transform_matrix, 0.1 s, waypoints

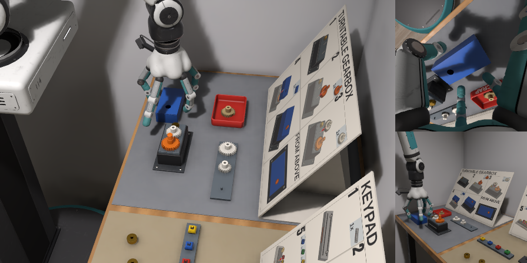R 393 149 42, 1 0 -100, 100 -3 1, 88, tips 0 -51 147, 113 -37 129, 30 42 147, -31 42 147, -112 -37 129. Camera 589 -782 835, -10 71 -69, 99 12 -2
matrix: 0.026 1.000 0.005 0.393 1.000 -0.026 0.001 0.149 0.001 0.005 -1.000 0.042; gripper: 0.088; thumb: 0.000 -0.051 0.147; index: 0.113 -0.037 0.129; middle: 0.030 0.042 0.147; ring: -0.031 0.042 0.147; little: -0.112 -0.037 0.129

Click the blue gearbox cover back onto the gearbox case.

matrix: 0.035 0.999 0.002 0.394 0.999 -0.035 -0.004 0.149 -0.004 0.003 -1.000 0.027; gripper: 0.079; thumb: 0.000 -0.046 0.147; middle: 0.027 0.037 0.147; ring: -0.028 0.039 0.147; little: -0.113 -0.037 0.129
